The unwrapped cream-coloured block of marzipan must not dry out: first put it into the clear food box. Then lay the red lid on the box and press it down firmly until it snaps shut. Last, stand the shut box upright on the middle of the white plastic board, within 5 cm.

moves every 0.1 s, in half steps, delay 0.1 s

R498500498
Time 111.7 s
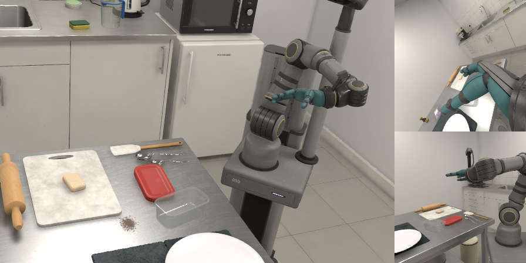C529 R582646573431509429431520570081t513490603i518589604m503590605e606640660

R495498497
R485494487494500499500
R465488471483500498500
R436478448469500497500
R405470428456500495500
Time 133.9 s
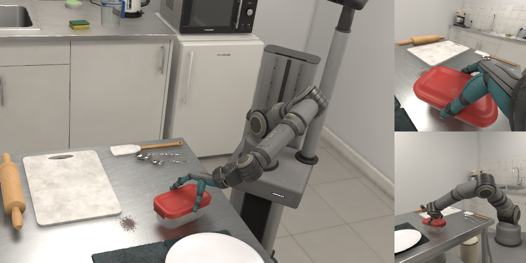C529 R517721549449579465438495578081t513485601i518592603m504592604e606657600

hold
Ri500498501m500497501
Rt499501500i500499500m500499500
Rt500499500i500501500m500501500
Rt500498499i499501499m500501499
Rt500498499i499502499m500502499
Rt500499498i499503498m500503498
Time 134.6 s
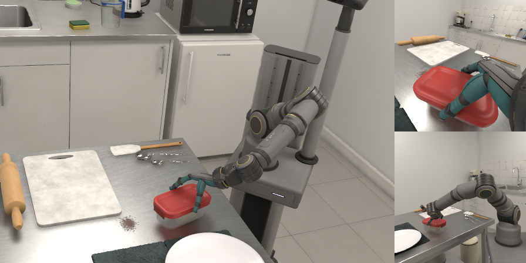C529 R517722549449579465438495578081t513482600i518593603m503593604e606657600

Rt500496497i500507495m500506496
Rt504492494i500509493m500507495
Rt499496497i500512491
Rt499499499i500507495
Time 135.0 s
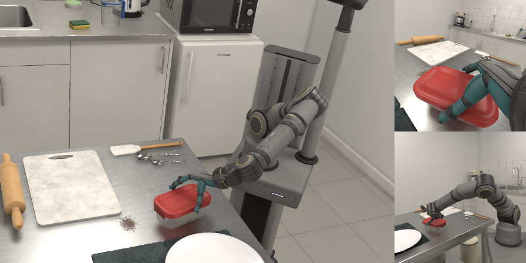C529 R517722549449579465438495578081t515477596i518599599m503599600e606657600

R498498500i500501499
R498486500i500497502
R498474500
R500466500
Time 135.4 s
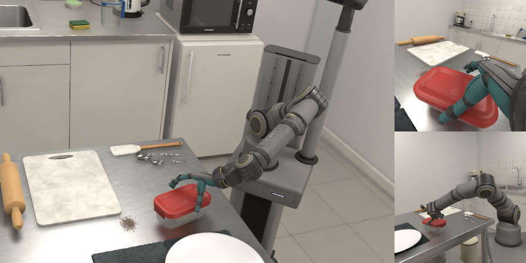C529 R517721549449579465438495578081t513478596i518602597m503601598e606657600

R498468500502500498500t500501501i500497502m500498502
R496478499508500490500t500507504i500491505m500492505
R493488495516498480500t500511506i500488507m500488506
R492494493523498473500t500511506i500488506m500487505
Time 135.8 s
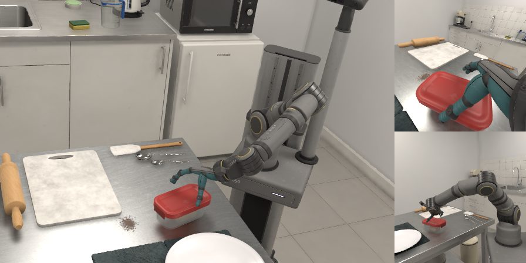C529 R517716549452581467438495578081t513480598i518596600m503597601e605655602

R492496493524498470500t500508504i500488504m500488503
R495498495518500478500t500505502i500489502m500490501
R496500499510500488500t500508502
Rt500510501i500494500m500495500
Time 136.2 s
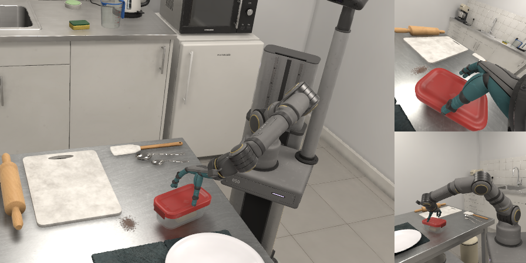C529 R516716548464591477437494577079t513490603i517582605m504583605e598654600

Ri500494500m500493500
Rt500509500m500493500
Rt500510500i500495500
Rt500505500i500495500m500495500
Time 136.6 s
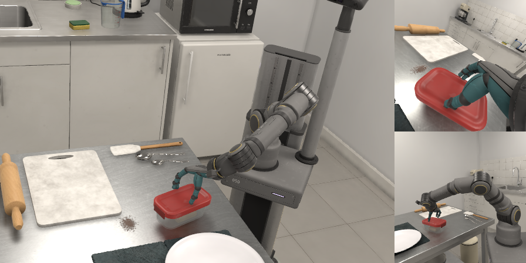C529 R516716548465591478436494577062t513501604i517575605m504575605e597655599

Rt500505500m500496500
Rm500498500
Rt500501500m500499500
Rt500502500i500498500m500499500
Rt500504500i500496500m500498500
Rt500501500i501500500m500499500
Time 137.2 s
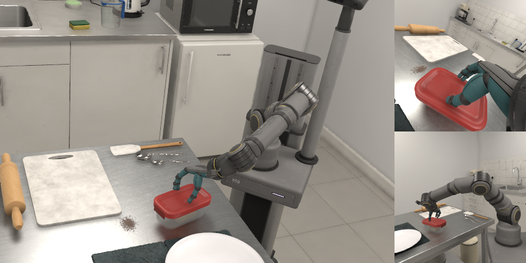C529 R516716548465591478436494577052t513507605i517571605m504572605e597655599

Ri500501500
hold
Ri500501500
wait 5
R498500502
hold
hold
hold
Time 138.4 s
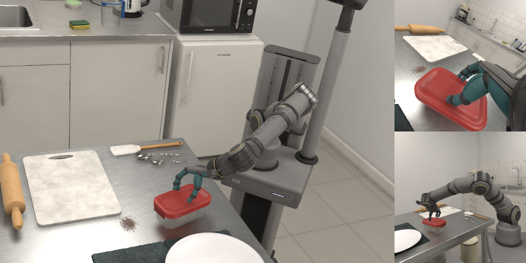C529 R516716548465591478436494577050t513508605i518570605m504570605e597655600

R498508500
R498516500
R498520500
R498518500
R498516500
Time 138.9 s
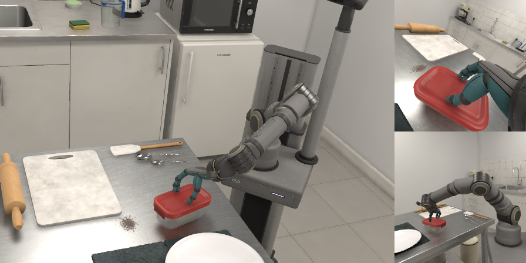C529 R516718548465591478436494577049t513508605i518570605m504570605e598655599

R498518498m499501501
R498520498
Rm498502501
Rt498499500
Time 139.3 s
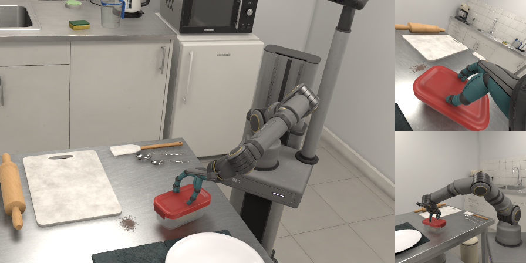C529 R516718549465591478436494577049t514508604i518570605m505570604e598656599

Rm498502502
Rt497499500m497502502
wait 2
R496504499t496499500m497503502
R496492499m496503502
R496484499
R498480500t498496500i500502500m497505501
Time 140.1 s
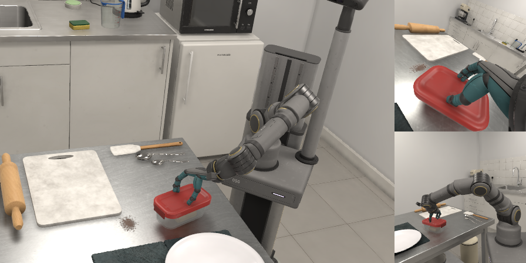C529 R516718548465591478436494577050t512508604i518570605m503570606e598656599

R502484502491500504500t501492500i500508500m500509500
R505494503481500508500t502487500i500513500m502512499
R507500503474500512500t502484499i500516499m502515499
R507502505472500512500t502483496i500517496m502516496
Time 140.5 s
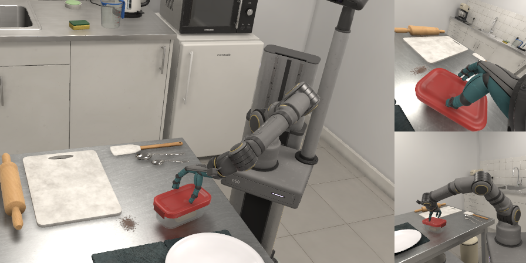C529 R516715548464590474436496577065t511501605i518578606m501579606e599654600

R507502503479500509500t501483493i500517492m501517493
Rt502485492i500514492m501512493
R500500500497500503500t500490494m500510494
Rt499495496i500505496
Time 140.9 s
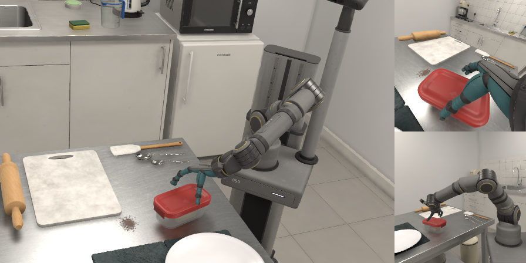C529 R517715549459583463436503577081t513481599i518597599m503598601e603652604

Rm500503498
hold
hold
R498516498
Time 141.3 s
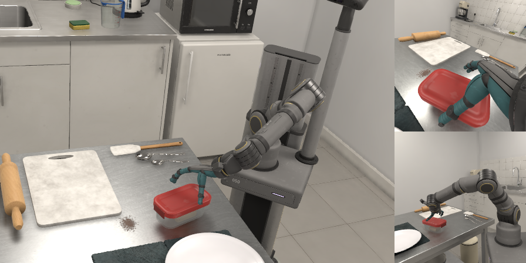C529 R517715549458583463436502577081t512476595i518602596m503603597e603652604

R496532499
R496542499
R496542499t501500500
R496528499
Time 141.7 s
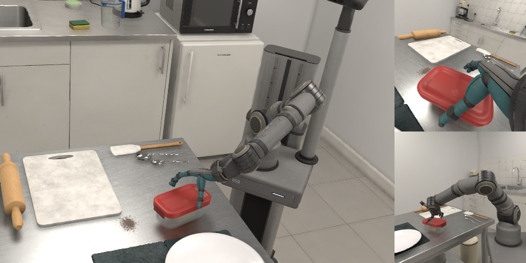C529 R517720548458583463436502577081t512476595i518602595m503603597e604654602

R498516500
hold
Rt500502502i500499501m500497502
Rt500505504i500497503m500495504
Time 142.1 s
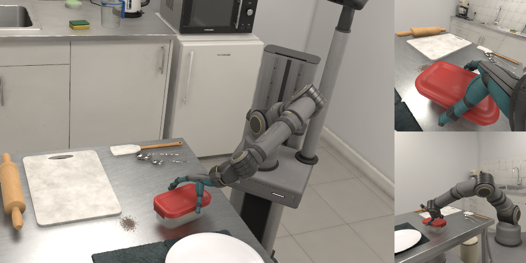C529 R517723548458583463436502577081t513476595i518602595m503603597e604656600

Rt500505503
Ri500495503m500495503
Ri500493504m500494503
Rm500494503
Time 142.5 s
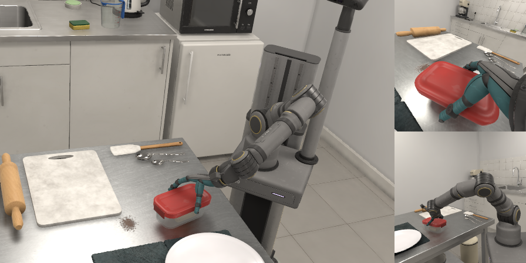C529 R517723548458583463436502577081t513481598i518600598m503598601e604656600

Rt500502501i499500500m500495503
Ri500502499m500495503
Rt500503502m500495502
Rt500503502m500500499
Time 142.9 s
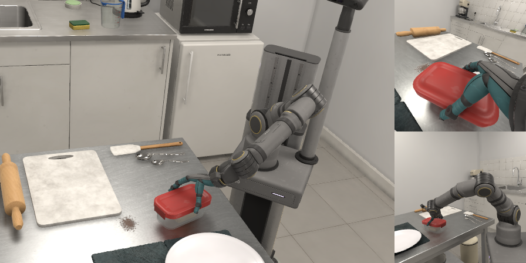C529 R517723548458583463436502577081t513482599i518597600m503593604e604656600

Rt500501500i500497501m500498500
Rt500505501i500494502m500497500
Rt500508502i500492503m500494501
Rt500508503
Rm500494501
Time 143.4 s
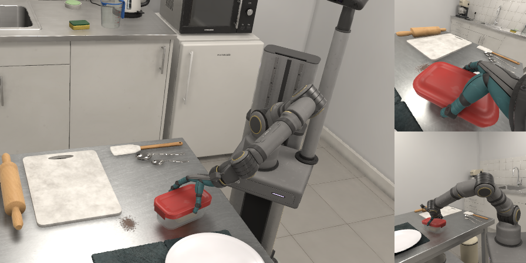C529 R517723548458583463436502577081t513485601i518594601m503591604e604656600

Ri499496502
hold
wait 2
R498486500
R498472500t498505501m501493502
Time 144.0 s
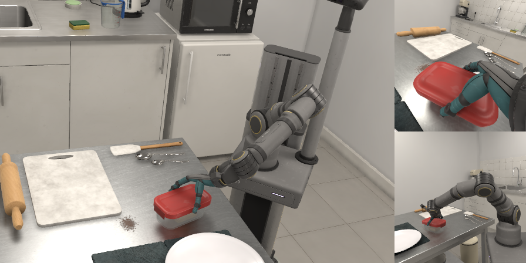C529 R517723548458583463436502577081t514486601i518595601m503592604e604656600

R498460498
R498460500e491482516
R498470500
hold
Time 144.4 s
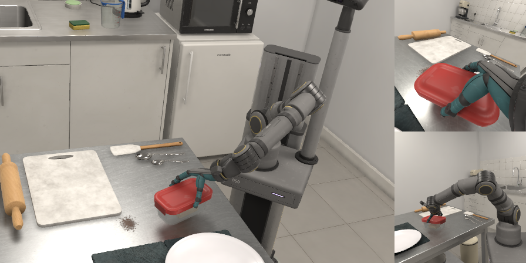C529 R517717548458583463436502577081t513487601i518595601m503592605e604654602

hold
hold
hold
R493492524498488500500
R488486548498476500500t499503501m502491501
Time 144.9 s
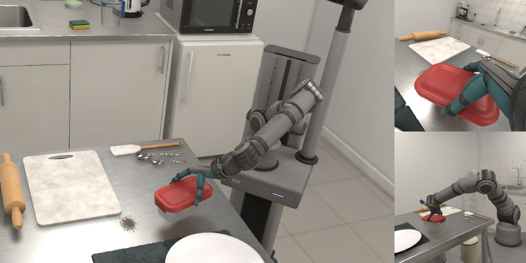C529 R517716548458583463436502577081t513487601i518595601m503592605e603653603

R480480570500464500500
R476480577500458500500
R468482579500456500500
R461484576500454498500
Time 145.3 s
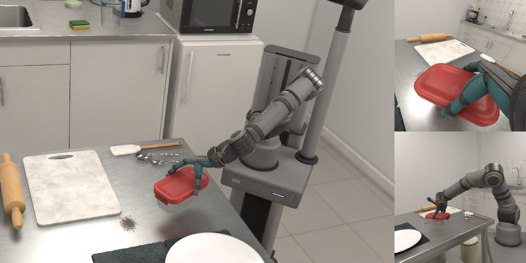C529 R514713557465582456424502565081t512485601i518595601m503592605e603645614

R452486572502454498500
R443488566502454500500
R435490557500456500500
R425490549500460500500
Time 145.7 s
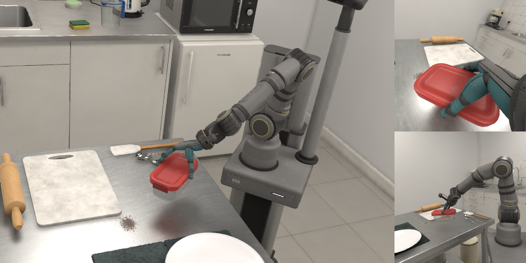C529 R507711569479583448409503542081t512485601i518594601m503592605e596638630

R409492542500472500500
R393494535
R378494524
R370496512500498500500
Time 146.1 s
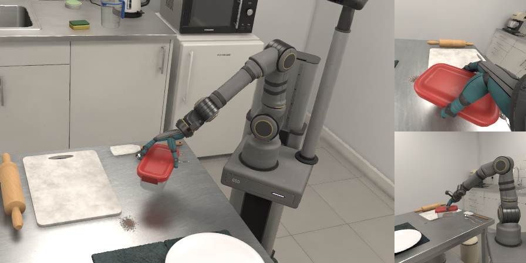C529 R493709576489583445403503524081t512485601i518594601m503592605e581636639

R365498499
R363500491
R364500484498500502500
R365502480498500502500
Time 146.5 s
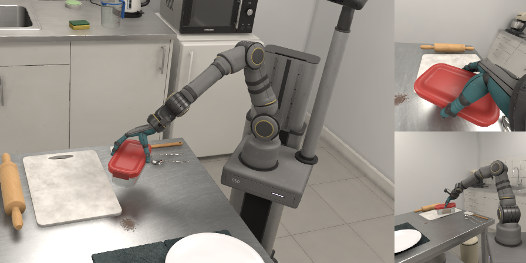C529 R471709577491583445403504522081t512485601i518594601m503592605e557642647

R367502480
R371504481498500502500
R386504484
R403506486498500502500
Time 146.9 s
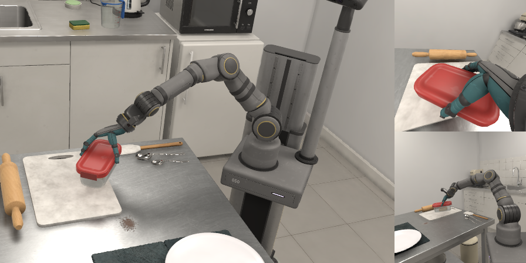C529 R449711574491583445402503521081t512485601i518594601m503592605e538657645

R419512487
R432518488
R451526492
R470530494498500500500
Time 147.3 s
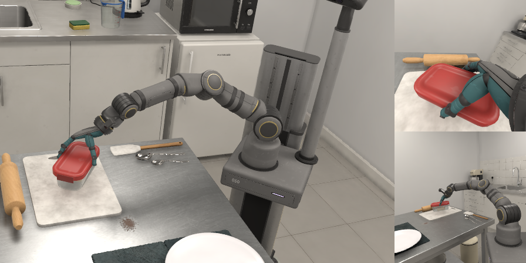C529 R434714572491583445402503521081t512485601i518594601m503592605e529671638

R487528497
R496526499t500503501i499497501m501494501
R500516498t500501500i500499500m500498500
R502508500t500499500i500501500m500501500
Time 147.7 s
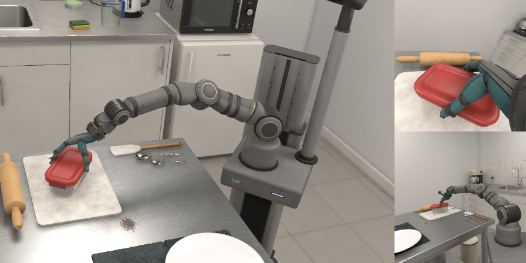C529 R430719571491583445402503520081t512485601i518594601m503592605e526677635

Rt500499499i500501499m500501499e497504507
Rt500498499i500502499m500502499
Rt499498498i500502498m500502498
Rt500495497i500506496m500507495
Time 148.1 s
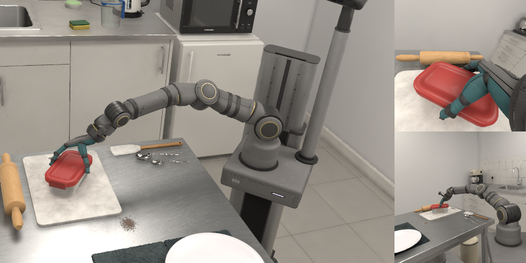C529 R430720571491583445402503521081t513483600i518596600m503594604e526678636

Rt500491494i500509493m500511492
Rt498493496i500506496
Rt499496497
Rt501499499
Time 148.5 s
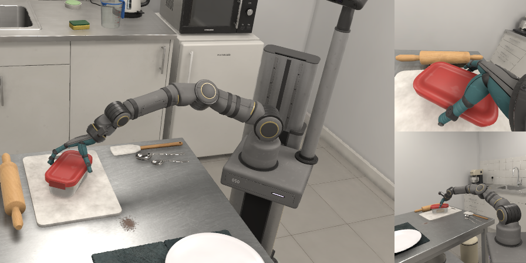C529 R430720571491583445402503521081t512475595i518604594m503603597e526678636

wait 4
R502500498
hold
hold
hold
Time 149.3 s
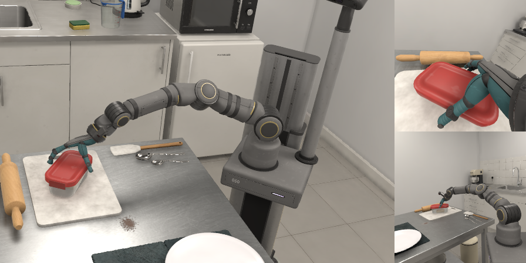C529 R430720571491583445402503521081t513475594i518604594m503605595e526678636

R501480506
R505458513
R513438522
R527428529
R548426535
